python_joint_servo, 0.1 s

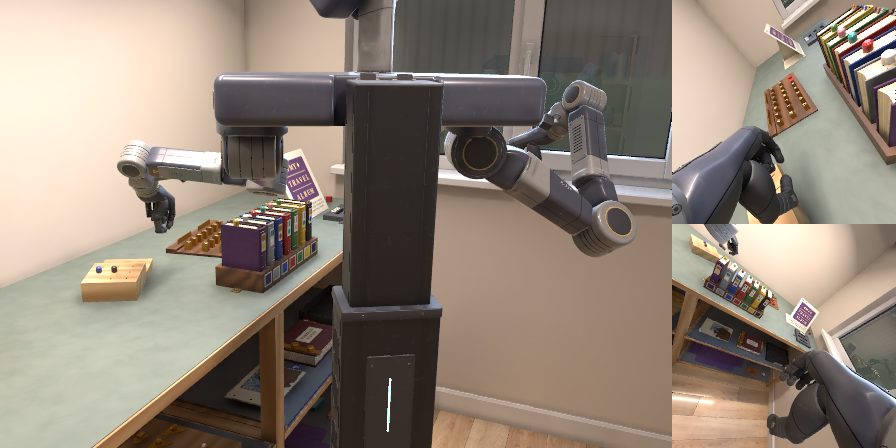R joints 99 63 -42 107 99 -105 -37, 323 -415 290, 14 0 -99, 78 62 11, 50, tips 15 14 124, 21 79 125, 4 79 125, -13 80 122, -27 82 109. L joints -3 70 83 85 -32 -96 -89, 507 426 123, 1 -1 -100, -97 24 -1, 8, tips 18 -30 106, 18 -64 108, 7 -43 74, -10 -40 66, -22 -40 59. Torso joints 632. Base. Camera -1059 224 590, 95 -14 -28, -14 -99 2
right.servo_j([1.728, 1.092, -0.738, 1.862, 1.728, -1.826, -0.646])
right.gripper.move(0.050)
right.move_thumb(0.015, 0.014, 0.124)
right.move_index(0.021, 0.079, 0.125)
right.move_middle(0.004, 0.079, 0.125)
right.move_ring(-0.013, 0.080, 0.122)
right.move_little(-0.027, 0.082, 0.109)
left.servo_j([-0.059, 1.224, 1.449, 1.478, -0.554, -1.674, -1.555])
left.gripper.move(0.008)
left.move_thumb(0.018, -0.030, 0.106)
left.move_index(0.018, -0.064, 0.108)
left.move_middle(0.007, -0.043, 0.074)
left.move_ring(-0.010, -0.040, 0.066)
left.move_little(-0.022, -0.040, 0.059)
torso.move(0.632)
base.move(0.000, 0.000, 0.000)

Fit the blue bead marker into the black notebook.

right.servo_j([1.727, 1.096, -0.736, 1.861, 1.730, -1.827, -0.644])
right.move_index(0.021, 0.080, 0.125)
left.servo_j([0.132, 1.216, 1.416, 1.348, -0.543, -1.750, -1.690])
left.gripper.move(0.009)
left.move_index(0.017, -0.064, 0.107)
left.move_ring(-0.010, -0.041, 0.065)
left.move_little(-0.021, -0.039, 0.059)
torso.move(0.631)
